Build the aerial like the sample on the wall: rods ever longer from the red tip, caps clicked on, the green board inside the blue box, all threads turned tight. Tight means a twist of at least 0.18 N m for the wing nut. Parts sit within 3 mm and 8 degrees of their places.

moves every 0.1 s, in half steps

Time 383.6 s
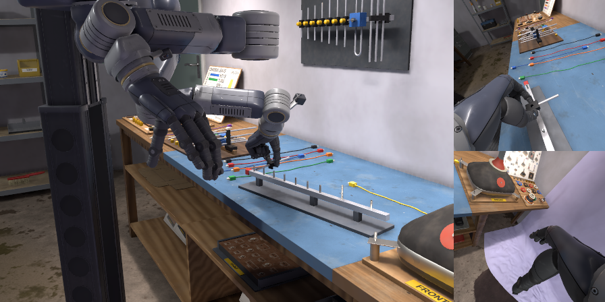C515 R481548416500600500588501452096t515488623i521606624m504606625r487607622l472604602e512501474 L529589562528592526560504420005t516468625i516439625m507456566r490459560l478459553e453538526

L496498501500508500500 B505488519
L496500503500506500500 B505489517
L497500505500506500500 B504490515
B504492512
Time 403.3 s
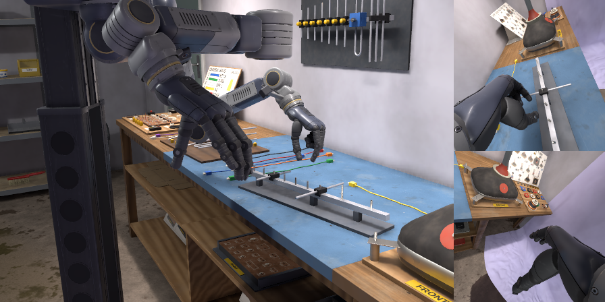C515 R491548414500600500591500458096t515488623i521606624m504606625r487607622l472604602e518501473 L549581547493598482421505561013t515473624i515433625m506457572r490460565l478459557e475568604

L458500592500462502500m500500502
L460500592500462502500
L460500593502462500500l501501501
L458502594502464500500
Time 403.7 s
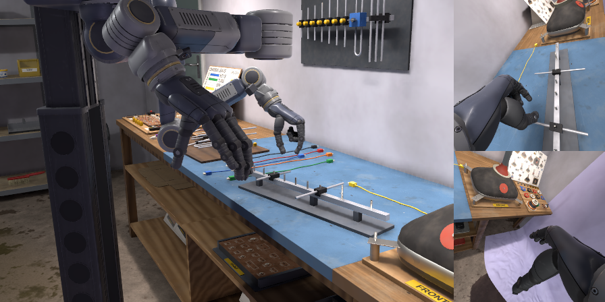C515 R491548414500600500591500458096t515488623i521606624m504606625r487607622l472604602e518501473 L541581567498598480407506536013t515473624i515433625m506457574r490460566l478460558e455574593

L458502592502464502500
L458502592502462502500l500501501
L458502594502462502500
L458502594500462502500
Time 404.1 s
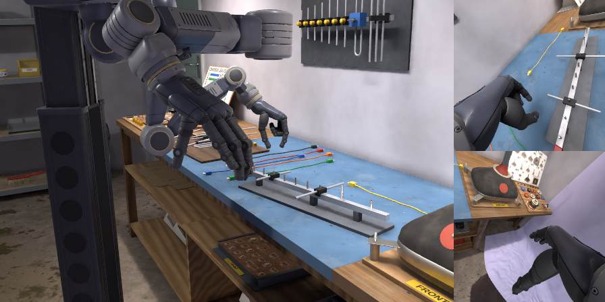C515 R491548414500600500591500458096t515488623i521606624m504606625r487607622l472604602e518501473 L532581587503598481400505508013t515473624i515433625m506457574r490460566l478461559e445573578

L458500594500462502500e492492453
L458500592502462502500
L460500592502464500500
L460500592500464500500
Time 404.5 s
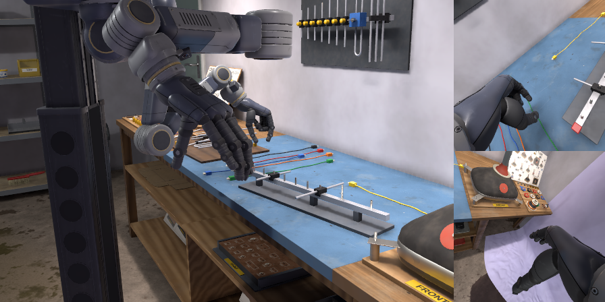C515 R491548414500600500591500458096t515488623i521606624m504606625r487607622l472604602e518501473 L524581607508598483402505480013t515473624i515433625m506457574r490460566l478461559e444572570

L460500592500462500500
L460500592502462502500
L458500592500462502500
L458500592500462500500
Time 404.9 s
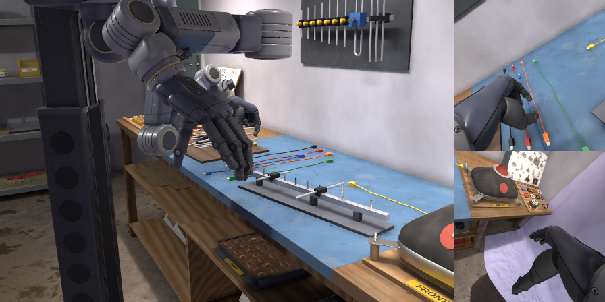C515 R491548414500600500591500458096t515488623i521606624m504606625r487607622l472604602e518501473 L515582627512598485412504453013t515473624i515433625m506457574r490460566l478461559e447572570

L460500592502462500500
L460500590500462502500
L460500592500462502500
L460500592502462500500
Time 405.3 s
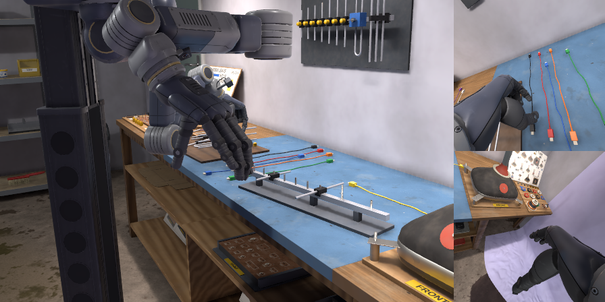C515 R491548414500600500591500458096t515488623i521606624m504606625r487607622l472604602e518501473 L507582647516598490429504430013t515473624i515433625m506457574r490460566l478461559e450573576

L460500590502462500500
L460500590500462500500
L460498590500462500500
L460498590502462502500
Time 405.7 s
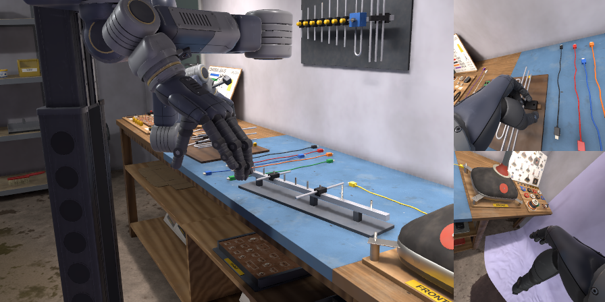C515 R491548414500600500591500458096t515488623i521606624m504606625r487607622l472604602e518501473 L498582667518598495452504413013t515473624i515433625m506457574r490460566l478461559e452574585

L460500590502462502500
L460500590500462500500e501496555
L460498590500462500500
L460500590502462500500
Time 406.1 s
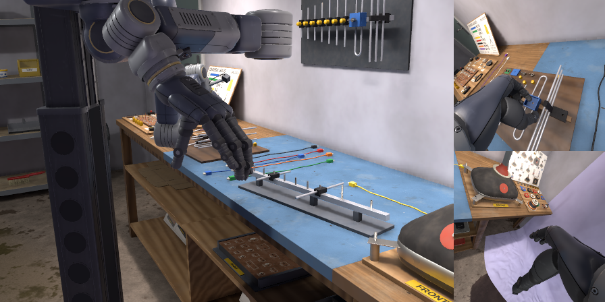C515 R491548414500600500591500458096t515488623i521606624m504606625r487607622l472604602e518501473 L490582687518598500478504402013t515473624i515433625m506457574r490460566l478461559e453573597

L462500589502464500500
L462498589500462502500
L462498589500462502500
L462498589502462500500
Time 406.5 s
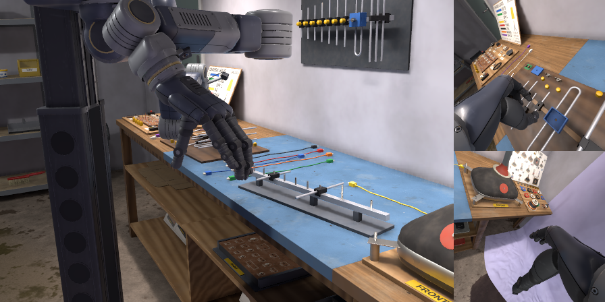C515 R491548414500600500591500458096t515488623i521606624m504606625r487607622l472604602e518501473 L481582707517598504507503400013t515473624i515433625m506457574r490460566l478461559e455570610

L461498587502462500500
L461498587502462502500
L461506587500462502500e506466562
L463516585500464500500
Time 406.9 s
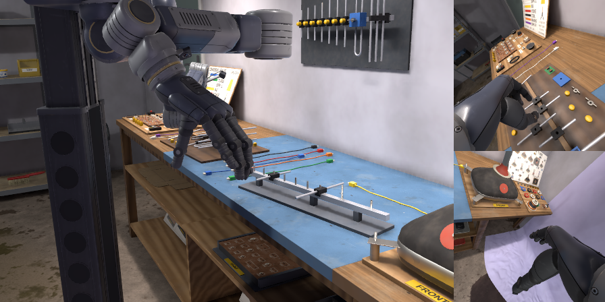C515 R491548414500600500591500458096t515488623i521606624m504606625r487607622l472604602e518501473 L473583726515598509534503406013t515473624i515433625m506457574r490460566l478461559e457563624

L469532572502470500500
L480554550502478500500
L488564528502488502500
L494562511502494502500
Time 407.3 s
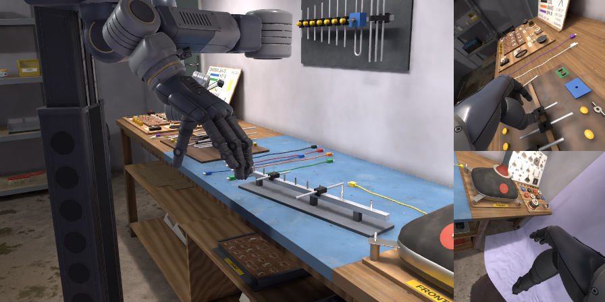C515 R491548415500600500591500458096t515488623i521606624m504606625r487607622l472604602e518501473 L469594737513598511547504412013t515473624i515433625m506457574r490460566l478461559e458558631

L498546500
L499522496
hold
hold
hold
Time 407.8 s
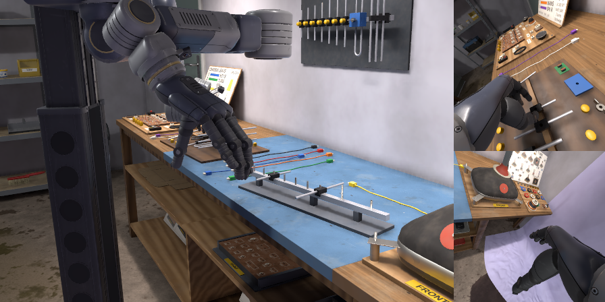C515 R491548414500600500591500458096t515488623i521606624m504606625r487607622l472604602e518501473 L469599737513598512548504412013t515473624i515433625m506457574r490460566l478461559e458559630

hold
L498510500
L498520502
L499518504500500498500
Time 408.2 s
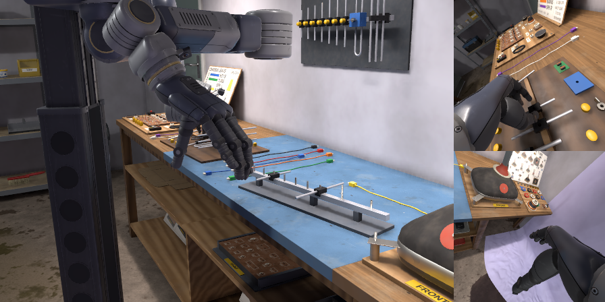C515 R491548414500600500591500458096t515488623i521606624m504606625r487607622l472604602e518501473 L469602737513598512548504412013t515473624i515433625m506457574r490460566l478461559e458559630

L499512504
L496510503
L496508501
L496504501
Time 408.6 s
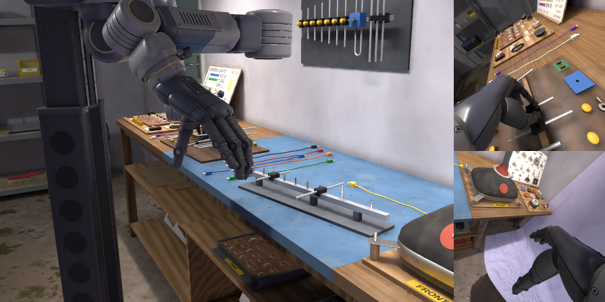C515 R491548414500600500591500458096t515488623i521606624m504606625r487607622l472604602e518501473 L469604738514598512548504412013t515473624i515433625m506457574r490460566l478461559e458558631

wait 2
Lt499500500
Lt499496500i500503500
Lt499495500i500504500
hold
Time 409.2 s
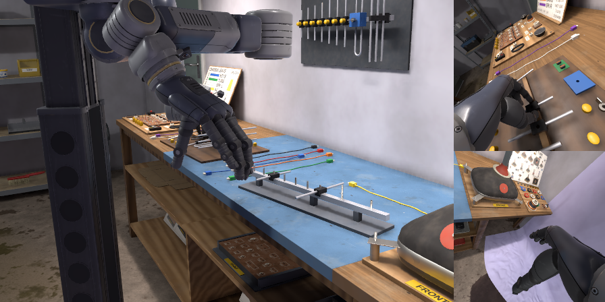C515 R491548414500600500591500458096t515488623i521606624m504606625r487607622l472604602e518501473 L469604738514598512548504412009t515471625i515435625m506457574r490460566l478461559e458558631

Lt500495500i501504501
Lt500495500i501504501
Lt500495500i501505500
Lt500498499i500503499
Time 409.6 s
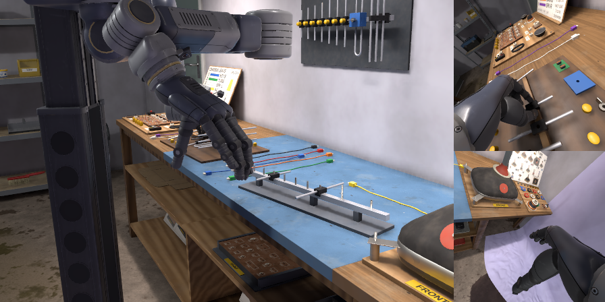C515 R491548414500600500591500458096t515488623i521606624m504606625r487607622l472604602e518501473 L469604738514598512548504412006t515468625i516438626m506457574r490460566l478461559e458558631

Lt500493498i500507498m500500499r500500499l501500499
Lt500489496i501511496m500500497r500500497l501500497
Lt501487496i502512496
L498498498m500500497r500500497l501500497
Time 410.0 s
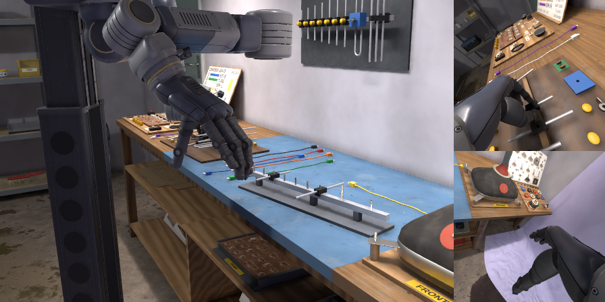C515 R491548414500600500591500458096t515488623i521606624m504606625r487607622l472604602e518501473 L469604738514598512548504412004t515468624i516440625m506457572r490460564l479461557e458558631

L498486498m500500497r500500497l501499498
L498472500m500500497l501499498
L500462500t500491498i501508498m500500497r500500497l500500498
L500464498t500494499i500505499m500500497l500500498
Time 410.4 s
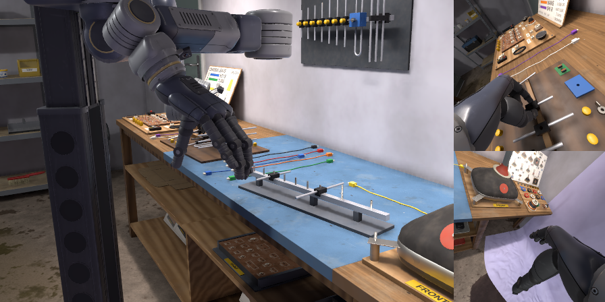C515 R491548415500600500591500458096t515488623i521606624m504606625r487607622l472604602e518501473 L469598738514598512548504412005t515468625i516439626m506456568r490460560l479460554e458558631

L498478498m500500497r500499498
L498492500i501506498l500499500
Lr500498499
hold
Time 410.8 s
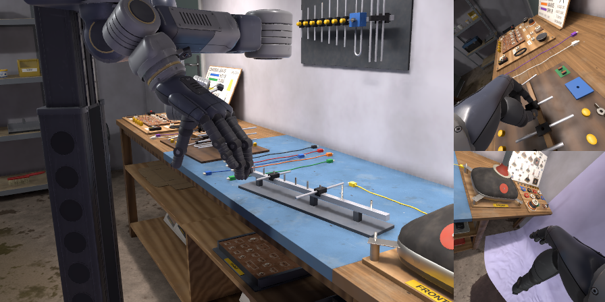C515 R491548415500600500591500458096t515488623i521606624m504606625r487607622l472604602e518501473 L469597738514598512548504412005t515468625i516439626m507456566r490459559l479459554e458558632

L498494498
L499470496t501493498m500500501r500500501
L500444490500504500500
L507434470500516500500e488508490
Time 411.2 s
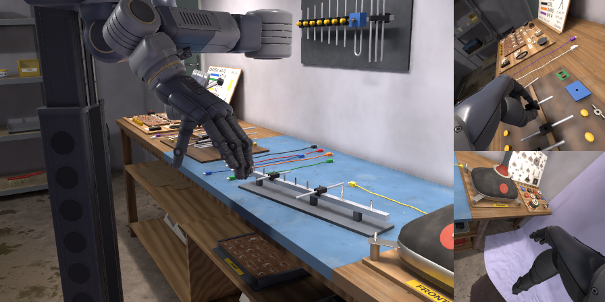C515 R491548415500600500591500458096t515488623i521606624m504606625r487607622l472604602e518501473 L469589736514598512545504411005t515468625i516439626m507456566r490458560l479459554e459558632

L512438451500526500500i501507498
L516456439500534500500
L517476432498538500500t501492498i501508498r499500499
L519492430498538498500t501491497i501509497m500499499r499499498l500500499
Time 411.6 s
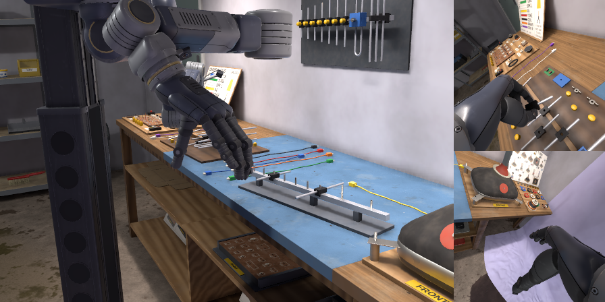C515 R491548414500600500591500458096t515488623i521606624m504606625r487607622l472604602e518501473 L473581723516598508522504402005t515468625i516439626m507456567r490458559l479459554e455563625

L519498432498538498500t501489497i501510497m500499498l500499498e501526453
L517500432498538498500i501511497m500499497r500499498e503524455
L519500432498538498500t502487496i502512496r500499498
L519500432500538500500m500500498l500500499
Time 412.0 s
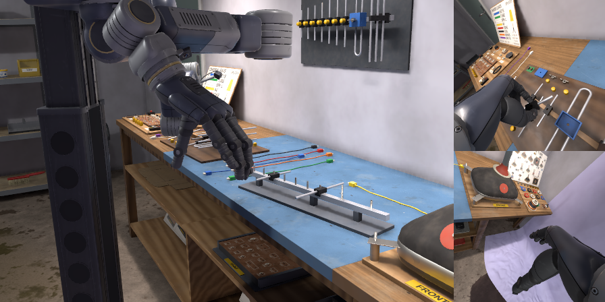C515 R491548414500600500591500458096t515488623i521606624m504606625r487607622l472604602e518501473 L478581708518598502494503400005t515467624i515439626m507455564r490457557l478458552e455568615

L519500432500538500500e504514461
L517500432498538498500e506512463
L519500432498538498500
L517500432498538500500
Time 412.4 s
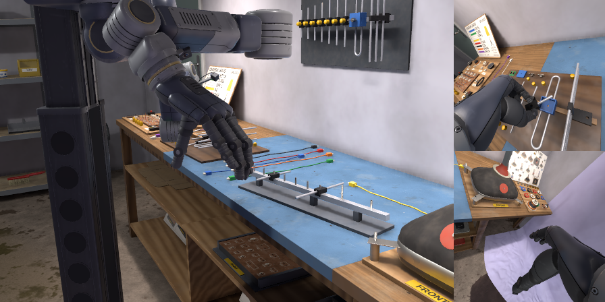C515 R491548414500600500591500458096t515488623i521606624m504606625r487607622l472604602e518501473 L482581693518598497466503406005t516467624i516439625m507455563r490457556l478458551e455571606

L517498432498538500500
L519498432498538498500
L520500434498538498500
L520500434498538500500
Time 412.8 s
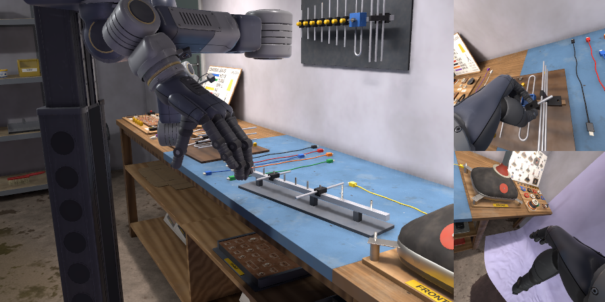C515 R491548414500600500591500458096t515488623i521606624m504606625r487607622l472604602e518501473 L487581678516598492440503420005t516467624i516439625m507455563r490457556l478458551e454572600

L519500432500536500500
L519500432500536500500t501490497i502510497
L519500432498538500500t500491497i501509497r500500499
L520498434498538498500t500490497i501511497
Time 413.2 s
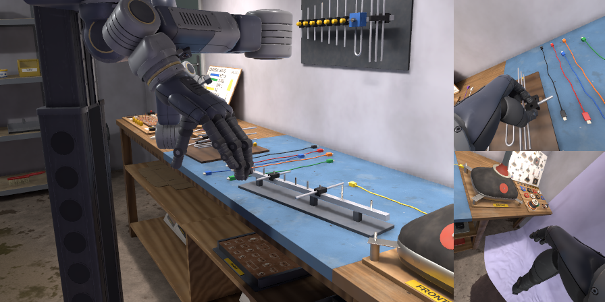C515 R491548414500600500591500458096t515488623i521606624m504606625r487607622l472604602e518501473 L491581663512598488420503440005t515467624i515439625m507455563r490457556l478458551e454573594

L520498434498538498500t501488497
L520500434498538500500t501487496i502512496
L521500432498538500500t502489497i502511497
L521500432498538500500t501491497i501510497
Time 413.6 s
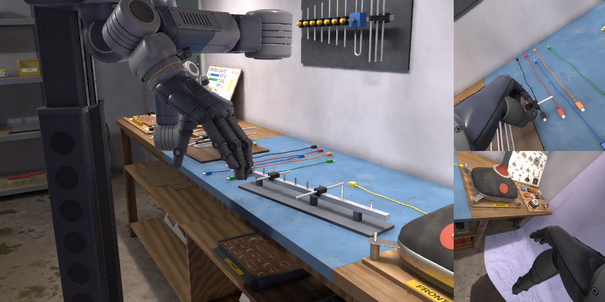C515 R491548414500600500591500458096t515488623i521606624m504606625r487607622l472604602e518501473 L496581648508598484406502465005t515467624i516439626m507455563r490457556l478458551e453574589

L519498432498538500500t501494499i501506499m500500501r500500501
L520500434498536500500i501506498m500500502r500500502l501500501
L520500434500536500500m500500503r500501502l501501502
L519500432500538500500r500501502
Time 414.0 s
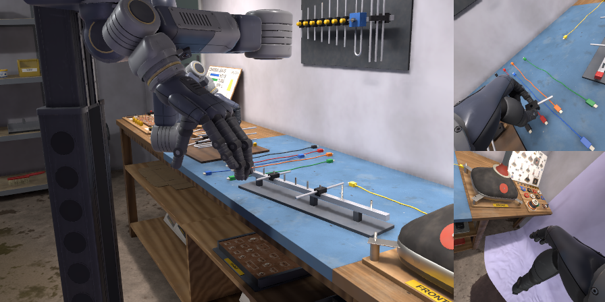C515 R491548414500600500591500458096t515488623i521606624m504606625r487607622l472604602e518501473 L501581633503598483400501492005t515468625i516439626m507455565r490458558l479459552e453574585

L519498432498538500500
L519498432498538500500
L521500432498536500500
L521500432500536500500
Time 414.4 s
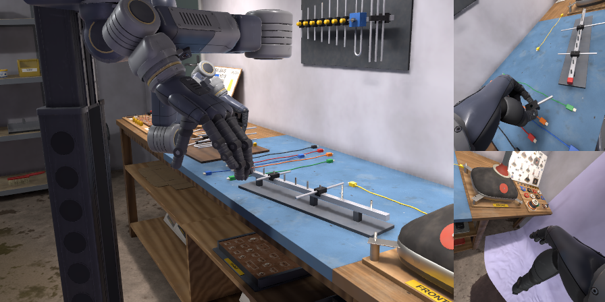C515 R491548414500600500591500458096t515488623i521606624m504606625r487607622l472604602e518501473 L506581618497598482402501520005t515468625i516439626m507455566r490458559l479459553e451574583

L520498434500538500500
L520500434498538500500m500501501r500500501l500500501
L519500432498536500500
L519500432498536498500
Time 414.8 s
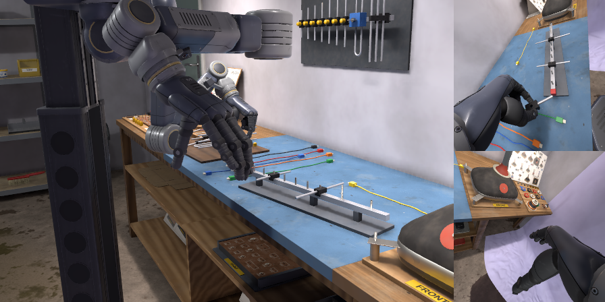C515 R491548414500600500591500458096t515488623i521606624m504606625r487607622l472604602e518501473 L510581603492598483412500547005t515468625i516439626m507456566r490458559l478459554e450574582

L519498432500538498500
L519498432500538500500
L519500432500536500500
L520510434498536500500
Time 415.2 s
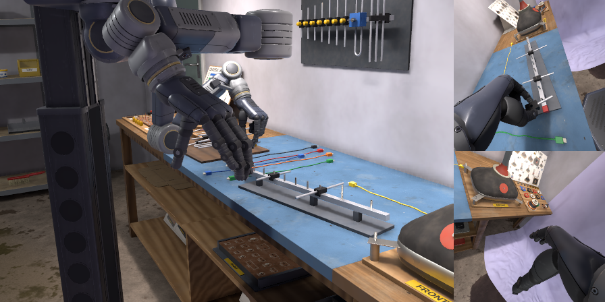C515 R491548414500600500591500458096t515488623i521606624m504606625r487607622l472604602e518501473 L515581588487598487429500570005t515468625i516439626m507456566r490458560l478459554e450574585

L518522438498534500500
L513538457500524500500
L505546479500512498500t501492497i501508498r500500499
L499532492t501491497i501509498m500499499r500499498l500500499
